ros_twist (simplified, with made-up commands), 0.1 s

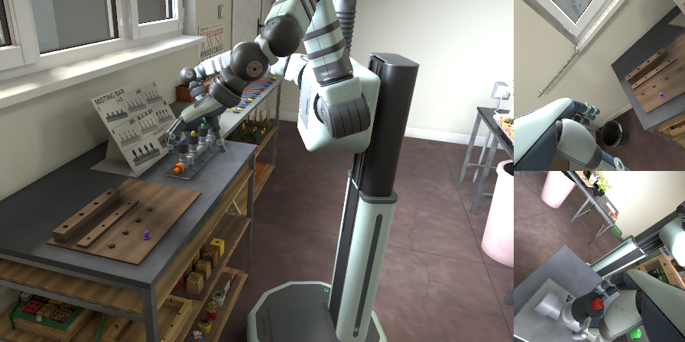R 418 -493 112, 0 0 -100, -86 52 0, 29, tips 11 17 104, 20 59 105, 5 58 105, -8 34 55. L 408 352 344, 0 0 -100, -100 0 0, 81, tips 13 10 103, 18 -89 104, 3 -89 105, -11 -90 102. Base. Camera 349 1122 662, -7 -90 -43, -100 6 5

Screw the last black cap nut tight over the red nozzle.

right_twist: {linear: {x: -0.009, y: 0.004, z: -0.003}, angular: {x: 0.01, y: 0.04, z: -1.96}}
right_gripper: {position: 0.013}
right_thumb: {thumb_x: 0.000, thumb_y: 0.000, thumb_z: 0.000}
right_index: {index_x: 0.000, index_y: 0.000, index_z: 0.000}
right_middle: {middle_x: 0.000, middle_y: 0.000, middle_z: 0.000}
right_ring: {ring_x: 0.000, ring_y: 0.000, ring_z: -0.013}
left_twist: {linear: {x: 0.000, y: -0.003, z: 0.001}, angular: {x: 0.00, y: 0.00, z: 0.00}}
left_gripper: {position: 0.081}
left_thumb: {thumb_x: 0.000, thumb_y: 0.000, thumb_z: 0.000}
left_index: {index_x: 0.000, index_y: 0.000, index_z: 0.000}
left_middle: {middle_x: 0.000, middle_y: 0.000, middle_z: 0.000}
left_ring: {ring_x: 0.000, ring_y: 0.000, ring_z: 0.000}
cmd_vel: {linear: {x: 0.000, y: 0.000}, angular: {z: 0.00}}
